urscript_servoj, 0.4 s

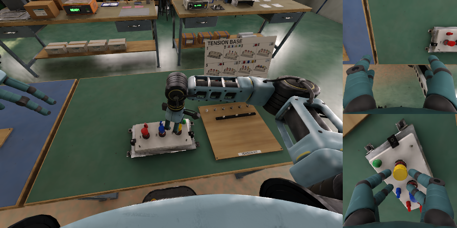R joints 79 32 -88 111 -100 90 109, 400 -61 95, 0 0 -100, -87 49 0, 33, tips 18 -25 131, 19 25 131, -19 22 131, -19 -22 131. L joints 109 80 -80 113 -75 115 -54, 378 362 310, 0 0 -100, 0 -100 0, 112, tips 19 66 131, 19 -66 131, -19 -66 131, -19 66 131. Torso joints 688. Base. Camera 125 -8 570, 57 -8 -82, -13 -99 0
servoj([1.3760, 0.5517, -1.5334, 1.9403, -1.7500, 1.5691, 1.8973]) # right
rq_move(179) # right
set_thumb([0.018, -0.025, 0.131]) # right
set_index([0.019, 0.025, 0.131]) # right
set_middle([-0.019, 0.022, 0.131]) # right
set_ring([-0.019, -0.022, 0.131]) # right
servoj([1.8968, 1.3943, -1.3911, 1.9670, -1.3077, 2.0052, -0.9346]) # left
rq_move(0) # left
set_thumb([0.019, 0.066, 0.131]) # left
set_index([0.019, -0.066, 0.131]) # left
set_middle([-0.019, -0.066, 0.131]) # left
set_ring([-0.019, 0.066, 0.131]) # left
set_torso([0.688])
set_base([0.000, 0.000, 0.0000])

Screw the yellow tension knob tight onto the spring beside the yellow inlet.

servoj([1.4318, 0.5677, -1.5940, 2.0122, -1.7210, 1.5349, 0.9145]) # right
rq_move(180) # right
set_index([0.019, 0.025, 0.132]) # right
set_middle([-0.019, 0.024, 0.131]) # right
set_ring([-0.019, -0.024, 0.131]) # right
servoj([1.8978, 1.3932, -1.3905, 1.9659, -1.3068, 2.0066, -0.9341]) # left
set_base([0.000, 0.000, -0.0004])
